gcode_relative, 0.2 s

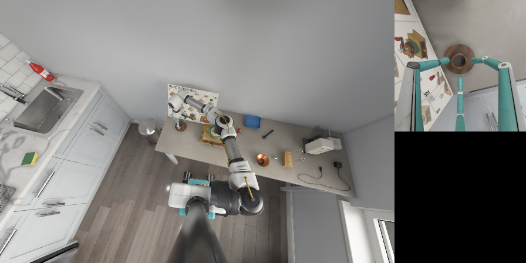R 550 214 74, 0 0 -100, -59 81 0, 64, tips 0 -38 200, 33 19 199, -33 19 199. Base. Camera 43 6 1078, 40 5 -91, 11 -99 0

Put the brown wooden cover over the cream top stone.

G91 G1 X3.1 Y-0.5 Z-16.1 A0.0 B0.0 C0.0 S64.1
